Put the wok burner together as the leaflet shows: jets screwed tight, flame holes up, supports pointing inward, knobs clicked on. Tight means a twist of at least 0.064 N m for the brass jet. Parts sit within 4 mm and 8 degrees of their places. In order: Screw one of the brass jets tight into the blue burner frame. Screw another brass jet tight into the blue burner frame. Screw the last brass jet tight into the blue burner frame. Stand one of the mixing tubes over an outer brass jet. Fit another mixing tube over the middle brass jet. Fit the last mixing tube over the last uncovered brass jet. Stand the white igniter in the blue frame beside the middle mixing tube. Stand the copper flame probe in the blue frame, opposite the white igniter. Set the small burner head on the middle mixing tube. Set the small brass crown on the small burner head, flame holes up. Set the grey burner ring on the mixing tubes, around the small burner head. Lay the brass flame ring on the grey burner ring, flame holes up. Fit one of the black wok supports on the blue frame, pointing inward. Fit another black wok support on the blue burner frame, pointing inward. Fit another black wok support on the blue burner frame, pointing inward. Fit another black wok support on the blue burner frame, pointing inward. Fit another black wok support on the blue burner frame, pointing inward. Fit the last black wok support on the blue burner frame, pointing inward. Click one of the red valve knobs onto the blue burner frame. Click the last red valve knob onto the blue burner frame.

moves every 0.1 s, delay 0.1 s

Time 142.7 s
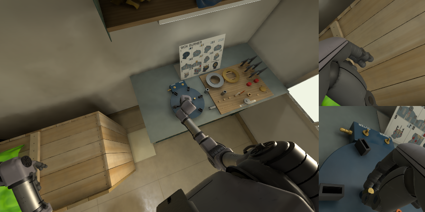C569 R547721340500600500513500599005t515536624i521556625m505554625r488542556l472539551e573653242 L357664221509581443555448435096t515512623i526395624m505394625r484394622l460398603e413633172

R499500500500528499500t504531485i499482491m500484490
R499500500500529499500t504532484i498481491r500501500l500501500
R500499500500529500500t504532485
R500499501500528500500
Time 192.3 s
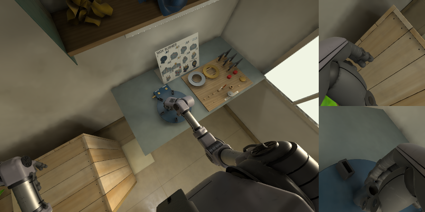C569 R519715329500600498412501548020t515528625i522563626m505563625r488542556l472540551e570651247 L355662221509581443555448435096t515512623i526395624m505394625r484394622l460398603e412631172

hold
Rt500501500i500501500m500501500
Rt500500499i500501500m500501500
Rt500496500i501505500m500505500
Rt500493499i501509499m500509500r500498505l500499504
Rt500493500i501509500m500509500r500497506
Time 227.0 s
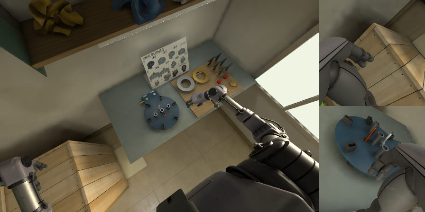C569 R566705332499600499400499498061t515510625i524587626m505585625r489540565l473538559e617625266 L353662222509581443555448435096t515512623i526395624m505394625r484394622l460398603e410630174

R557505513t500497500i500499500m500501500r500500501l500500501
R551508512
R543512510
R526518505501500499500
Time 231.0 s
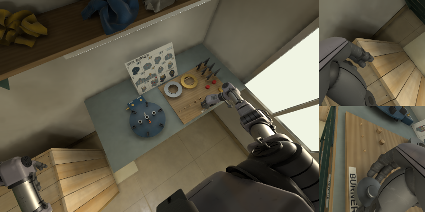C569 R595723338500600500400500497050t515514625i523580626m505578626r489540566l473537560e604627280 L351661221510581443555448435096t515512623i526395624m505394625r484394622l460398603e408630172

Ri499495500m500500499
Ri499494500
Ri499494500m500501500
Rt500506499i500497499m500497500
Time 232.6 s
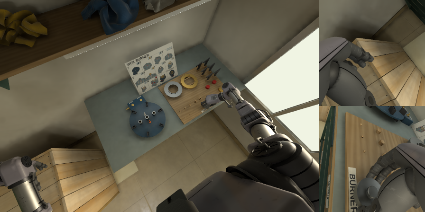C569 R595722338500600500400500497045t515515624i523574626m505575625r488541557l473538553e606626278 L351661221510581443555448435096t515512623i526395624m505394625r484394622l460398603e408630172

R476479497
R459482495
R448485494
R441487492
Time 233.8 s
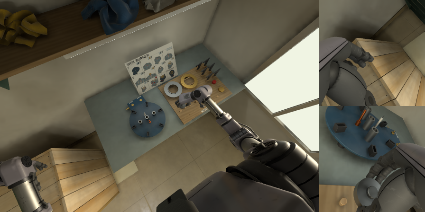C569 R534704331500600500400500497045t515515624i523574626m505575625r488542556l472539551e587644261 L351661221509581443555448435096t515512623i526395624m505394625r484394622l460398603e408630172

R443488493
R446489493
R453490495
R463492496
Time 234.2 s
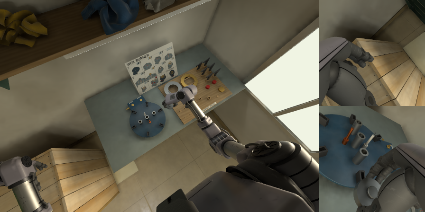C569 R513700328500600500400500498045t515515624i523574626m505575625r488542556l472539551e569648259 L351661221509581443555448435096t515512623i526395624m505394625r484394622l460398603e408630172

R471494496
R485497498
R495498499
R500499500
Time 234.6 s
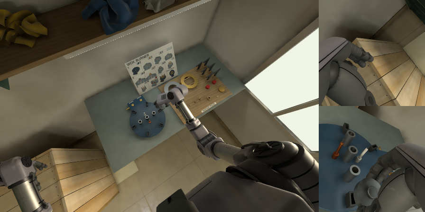C569 R500697327500600500400500497045t515515624i523574626m505575625r488542556l472539551e556649257 L351661221509581443555448435096t515512623i526395624m505394625r484394622l460398603e408630172

R500500500
B500502500
B500509500
B500524500
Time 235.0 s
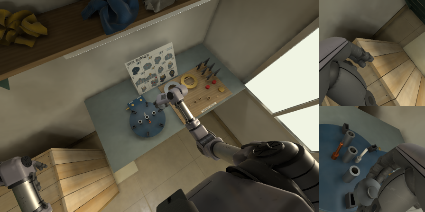C569 R500697327500600500400500497045t515515624i523574626m505575625r488542556l472539551e556649257 L351661221510581443555448435096t515512623i526395624m505394625r484394622l460398603e408630172

B501540500
B501551499
B501556499
B501553499
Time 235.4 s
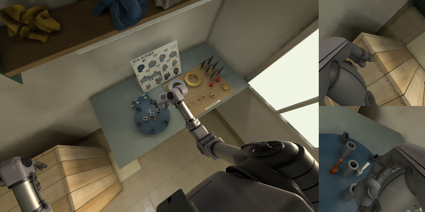C568 R501699327500600500400500497045t515515624i523574626m505575625r488542556l472539551e557651257 L353663220510581443556448435096t515512623i526395624m505394625r484394622l460398603e410632172

B501544500
B500530500
B500513500
hold
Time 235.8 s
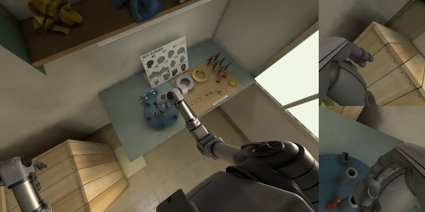C569 R503696327500600500400500498045t515515624i523574626m505575625r488542556l472539551e560647257 L354659221509581443555448435096t515512623i526395624m505394625r484394622l460398603e412628173

hold
hold
hold
hold
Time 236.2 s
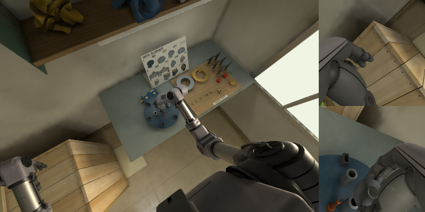C569 R501700322500600500400500497045t515515624i523574626m505575625r488542556l472539551e558652253 L353664215510581443556448435096t515512623i526395624m505394625r484394622l460398603e410632167

R500508500501500500500
R500517500502500500500
R501517499502500501500
R501512500
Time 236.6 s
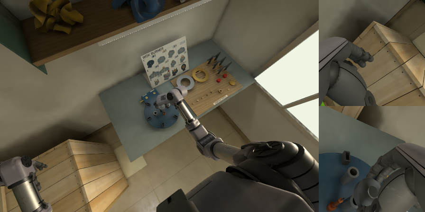C569 R501703322500600501400500497045t515515624i523574626m505575625r488542556l472539551e557652252 L353664215510581443556448435096t515512623i526395624m505394625r484394622l460398603e410632167

R501506500501500500500
hold
hold
hold
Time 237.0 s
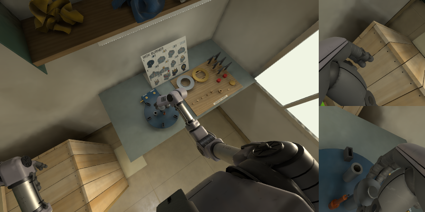C569 R501706322500600503400500497045t515515624i523574626m505575625r488542556l472539551e558652251 L353664215510581443556448435096t515512623i526395624m505394625r484394622l460398603e410632167

hold
R499500501
R499501501
R499503501
R500504500
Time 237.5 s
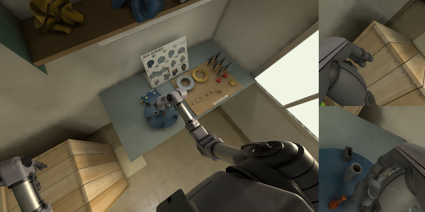C569 R501707322500600503400500497045t515515624i523574626m505575625r488542556l472539551e557652252 L353664215510581443556448435096t515512623i526395624m505394625r484394622l460398603e410632167

R500505500
R500505500
R500505500
R500504500
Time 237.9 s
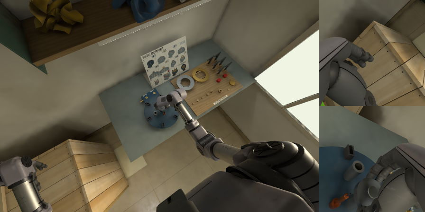C569 R501709322500600503400500497045t515515624i523574626m505575625r488542556l472539551e557652252 L353664215510581443556448435096t515512623i526395624m505394625r484394622l460398603e410632167

R500504500
R500504500
R500505500
R500504500
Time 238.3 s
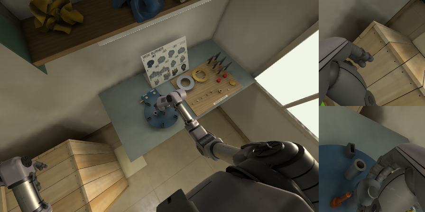C569 R501711322500600503400500497044t515515624i523573625m505574625r488542556l472539551e557652252 L353664215510581443556448435096t515512623i526395624m505394625r484394622l460398603e410632167

R500499500
hold
hold
R500500500
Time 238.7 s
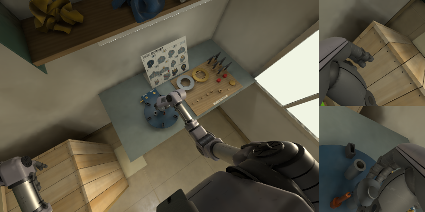C569 R501711322500600503400500497045t515514624i523573625m505574625r488542556l472539551e557652252 L353664215510581443556448435096t515512623i526395624m505394625r484394622l460398603e410632167

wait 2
R501500500t501516498i500492499m500492498r500501500l500501500
Rt500504500i500498500m500498500r500501500l500501500
Rt500499500i500501500m500501500r500499500l500499500
Rr500499500l500499500
Rt500499500i500501500m500501500
Ri500501500m500501500
Rt500497500i500504500m500504500
Rt500494500i501509500m500509500r500499504l500499503
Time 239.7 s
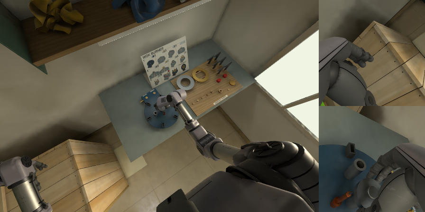C569 R501711322500600503400500497050t515511624i523576626m505577626r488542556l473539551e557652252 L353664215510581443556448435096t515512623i526395624m505394625r484394622l460398603e410632167

Rt500496500m500507500r500499505l500499505
Rt500499500r500499507l500500506
Rt500502500r500499506l500500505
hold
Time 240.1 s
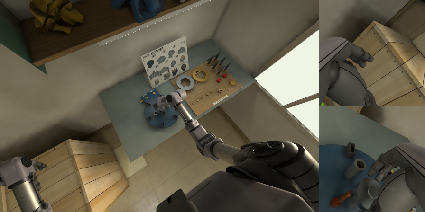C569 R501711322500600503400500497061t515508624i524584626m505584625r489540563l473538557e557652252 L353664215510581443556448435096t515512623i526395624m505394625r484394622l460398603e410632167

Rr500500503l500499502
hold
R500497500
R500489500
R500485500
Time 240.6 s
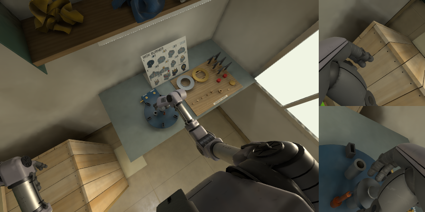C569 R501710322500600503400500497060t515509624i524584626m505584625r489540566l473537559e557652252 L353664215510581443556448435096t515512623i526395624m505394625r484394622l460398603e410632167

R500490500
R500497500500499500500
hold
hold
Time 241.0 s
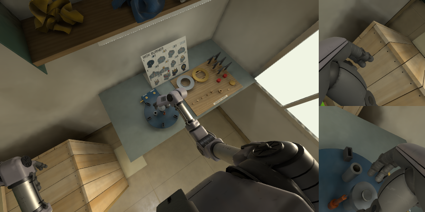C569 R501706322500600503400500496060t515509624i524584626m505584625r489540566l473537559e558652252 L353664215510581443556448435096t515512623i526395624m505394625r484394622l460398603e410632167

hold
Rt500497501i500504501m500493498
Rt500490501i501511501m500474485
Rt500483499i501517499m500464467
Rt500483498i501515498m500471459
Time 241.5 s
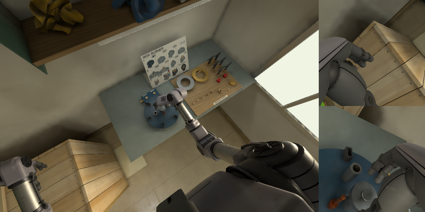C569 R501706322500600503400500496061t515505625i524590627m505573621r489540566l473537559e557652252 L353664215510581443556448435096t515512623i526395624m505394625r484394622l460398603e410632167

Rm500486466
hold
Rm500499492
hold
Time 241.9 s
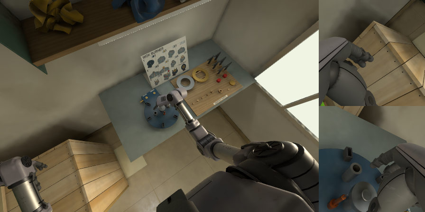C569 R501706322500600503400500496071t515489623i526605625m505544577r489540566l473537559e558652252 L353664215510581443556448435096t515512623i526395624m505394625r484394622l460398603e410632167

R505499500t501501500i500495501
R519498503t500505501i499492501
R536498506499501500500t500508501i499490500
R548504509t500510501i499490500
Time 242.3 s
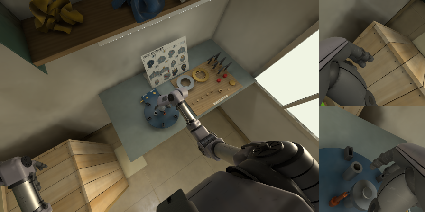C569 R504706323500600503400500496066t515490624i525600626m505544574r489540566l473537559e561652252 L353664215510581443556448435096t515512623i526395624m505394625r484394622l460398603e410632167

R553511509498500501500t500510500i499490496
R555515509t500510495i499487491
R559519509498500498500t500511490i499486494
R555516509498500499500t500505494i500494494
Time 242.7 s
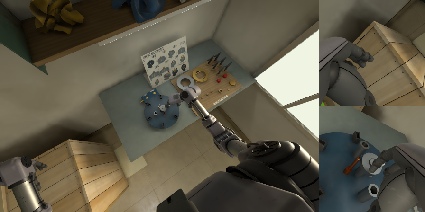C569 R525709326498600501400498496047t515504624i524587621m505544574r489540566l473537559e581648257 L353664215510582443556448435096t515512623i526395624m505394625r484394622l460398603e410632167

R554513511498500500500t500504494i500499497
R556514510t500503501i500496498r500500499
R554513509499500500500t500499500i500501500r500499500
R554514509498500500500t500501500i500499500
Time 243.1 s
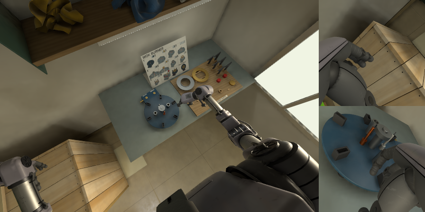C569 R548715331499600498400499496036t515511616i524581615m505544574r489540566l473537559e596641263 L353664215510582443556448435096t515512623i526395624m505394625r484394622l460398603e410632167

R552513510t501507498i500494499m500500498r500500499l500500499
R548511509499500500500t501514497i499487497m500500497r500500497l500500497
R543510507499500499500t500498499i500503500m500499500r500500499l500500499
R534509506499500499500t500494498m500500502r500500501l500500501
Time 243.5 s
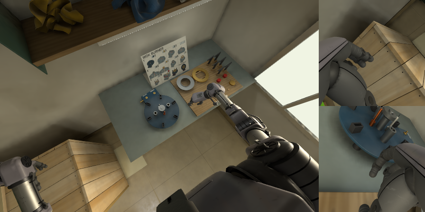C569 R570720334498600496400498496026t516518615i523574614m505544572r489540565l473537558e602635270 L353664215510581443556448435096t515512623i526395624m505394625r484394622l460398603e410632167

R523507505i501509501m500500502
R512503502
Rt499499500
hold
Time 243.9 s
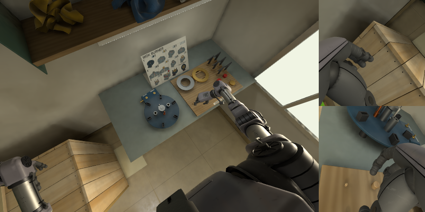C569 R581723336499600495400499496036t516512613i524581615m505544574r489540566l473537559e601632275 L353664215510581443556448435096t515512623i526395624m505394625r484394622l460398603e410632167

hold
B500499500
B500494500
B501485500
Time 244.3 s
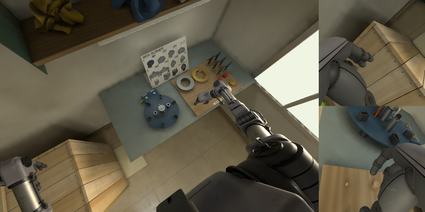C569 R581723336499600495400499496036t515512613i524581615m505544574r489540566l473537559e601632275 L353664215510581443556448435096t515512623i526395624m505394625r484394622l460398603e410632167

B501474500
B501464500
B502456500
B502449500
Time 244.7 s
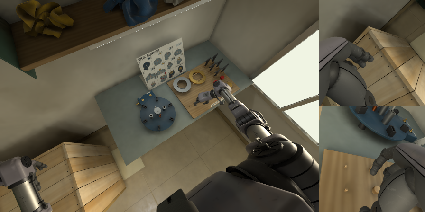C569 R586722340499600495400499497036t515512613i524581615m505544574r489540566l473537559e604631277 L357663220510581443555448435096t515512623i526395624m505394625r484394622l460398603e412631171

R500500501 B503441501
B503435501
B503432500
B502430500
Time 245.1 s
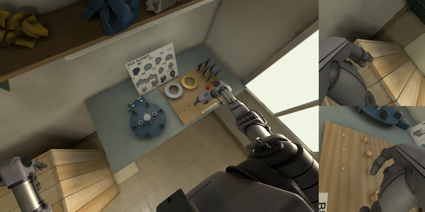C569 R583720343499600495400499497036t515512613i524581615m505544574r489540566l473537559e600630279 L354661223510582443555448435096t515512623i526395624m505394625r484394622l460398603e408630172

B502428500
B503428500
B503431500
B503436501
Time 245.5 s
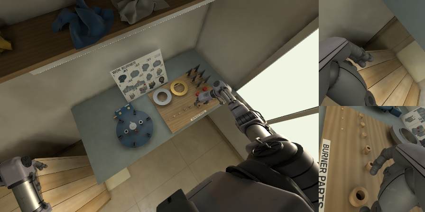C568 R585717342499600495400499498036t515512613i524581615m505544574r489540566l473537559e600627278 L355659225509582443554448434096t515512623i526395624m505394625r484394622l460398603e408627173

B502439501
B502446500
B502451500
B502461500
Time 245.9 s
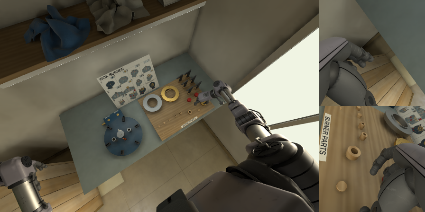C569 R586723342499600495400499497036t515512613i524581615m505544574r489540566l473537559e603632279 L357664221510581443555448435096t515512623i526395624m505394625r484394622l460398603e412632172

B501470500
B501479500
B500489500
hold
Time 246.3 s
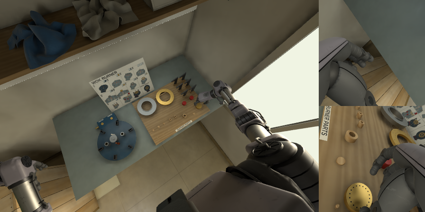C569 R585720336499600495400499498036t515512613i524581615m505544574r489540566l473537559e603630274 L355661218509581443555448435096t515512623i526395624m505394625r484394622l460398603e411630168

hold
hold
hold
hold
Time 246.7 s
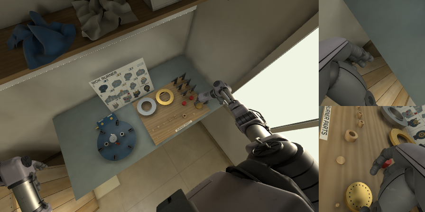C569 R584720336499600495400499498036t515512613i524581615m505544574r489540566l473537559e603630274 L355661217509581443555448435096t515512623i526395624m505394625r484394622l460398603e411630168

hold
R500509500500497500500
R499518501500493500500
R497521501
R498519501500497500500
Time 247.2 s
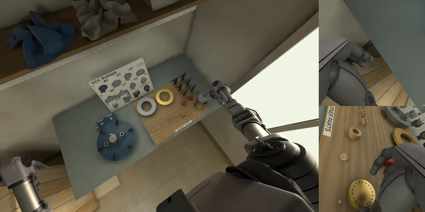C569 R584724336499600495400499493036t515512613i524581615m505544574r489540566l473537559e597630278 L355661217509581443555448435096t515512623i526395624m505394625r484394622l460398603e411630168

R500513499
R498505500e481491520
R501502498e493496507
R499501499e500502498
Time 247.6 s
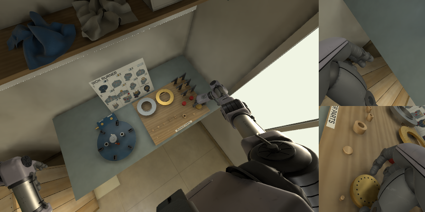C569 R584730335499600495400498491036t515512613i524581615m505544574r489540566l473537559e586627290 L355661217509581443555448435096t515512623i526395624m505394625r484394622l460398603e411630168

Re503504494
hold
hold
hold
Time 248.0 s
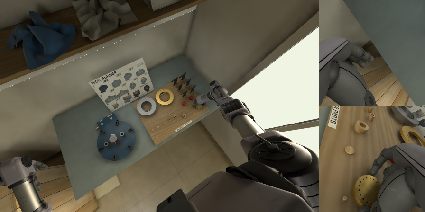C569 R583730335499600495400499491036t515512613i524581615m505544574r489540566l473537559e586628289 L355661217509581443555448435096t515512623i526395624m505394625r484394622l460398603e411630169

hold
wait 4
R500501500e491494511
R499501499e487490517
Re490492512
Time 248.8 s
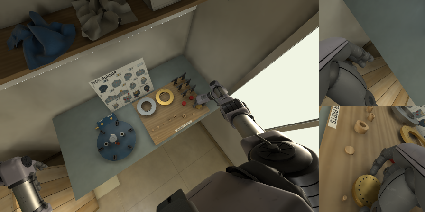C569 R583730335499600495400499491036t515512613i524581615m505544574r489540566l473537559e585627290 L355661217509581443555448435096t515512623i526395624m505394625r484394622l460398603e411630168

hold
Rt501500500
Rt501500500
hold
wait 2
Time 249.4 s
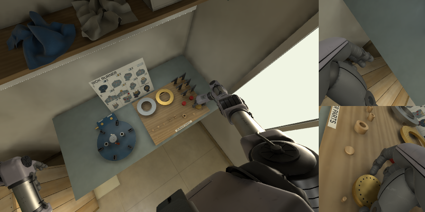C569 R583730335499600495400499491036t515511613i524581615m505544574r489540566l473537559e583625293 L355661217509581443555448435096t515512623i526395624m505394625r484394622l460398603e411630168

hold
hold
R500500499499500500500
R499501499
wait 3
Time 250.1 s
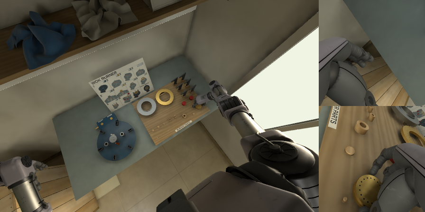C569 R583730335500600494400499491036t516511613i524581615m505544574r489540566l473537559e584626292 L355661217509581443555448435096t515512623i526395624m505394625r484394622l460398603e411630168

Ri500496495
R499501499i500495495
Ri500495496
Ri500496499
Ri500495500
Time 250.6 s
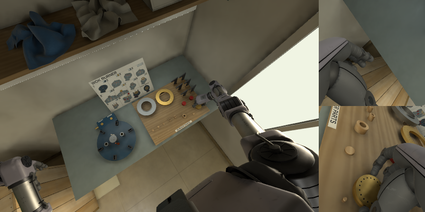C569 R583730335500600494400499491034t516511613i524576610m505544574r489540566l473537559e584626292 L355661217509581443555448435096t515512623i526395624m505394625r484394622l460398603e411630168

Rt500506500i500496499
Rt500518497i499488495m500500498r500500498l500501498
Rt502529493i499481491m500500497r500500497l500500497
Rt502530492i498479490m500500497
Rt503529490i498478489m500500497r500500497l500500498
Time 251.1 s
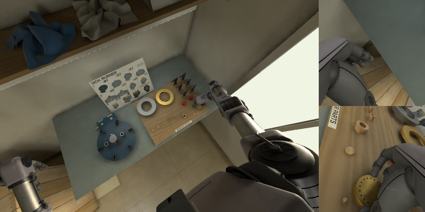C569 R583730335500600494400499491030t514514612i523574609m505544572r489540563l473538557e584626292 L355661217509581443555448435096t515512623i526395624m505394625r484394622l460398603e411630168

Ri498477489m500500497r500500497l500500498
Rm500500497l500500498
Rt505527492m500500497r500501497l500500498
hold
